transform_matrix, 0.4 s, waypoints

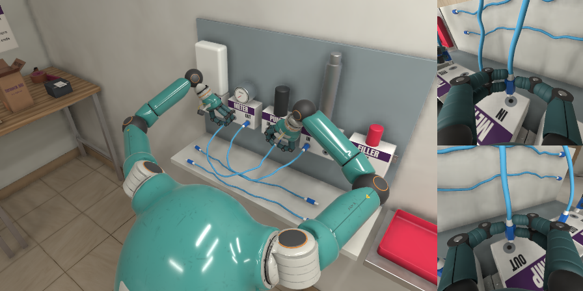R 528 39 190, 20 46 -87, -1 88 47, 10, tips 0 -15 129, 12 10 131, -12 13 131. L 542 269 192, 14 -54 -83, 12 84 -53, 9, tips 0 15 129, 12 -10 131, -12 -13 131. Base. Camera -338 -351 902, 63 48 -60, 58 -82 -5
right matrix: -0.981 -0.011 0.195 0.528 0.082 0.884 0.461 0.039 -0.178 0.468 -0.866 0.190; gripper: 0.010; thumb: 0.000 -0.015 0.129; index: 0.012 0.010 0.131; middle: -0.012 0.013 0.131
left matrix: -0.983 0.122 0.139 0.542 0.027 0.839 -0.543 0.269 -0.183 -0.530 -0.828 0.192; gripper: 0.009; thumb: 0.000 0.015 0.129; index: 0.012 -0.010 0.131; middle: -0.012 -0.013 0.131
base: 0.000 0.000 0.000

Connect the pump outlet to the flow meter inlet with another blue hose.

right matrix: -0.978 0.041 0.204 0.546 0.131 0.884 0.449 0.036 -0.162 0.466 -0.870 0.190; gripper: 0.000; thumb: 0.000 -0.002 0.121; index: 0.012 -0.001 0.125; middle: -0.012 0.002 0.125
left matrix: -0.984 0.089 0.152 0.561 -0.006 0.844 -0.536 0.269 -0.176 -0.529 -0.830 0.191; gripper: 0.000; thumb: 0.000 -0.001 0.118; index: 0.012 0.004 0.122; middle: -0.012 0.001 0.122
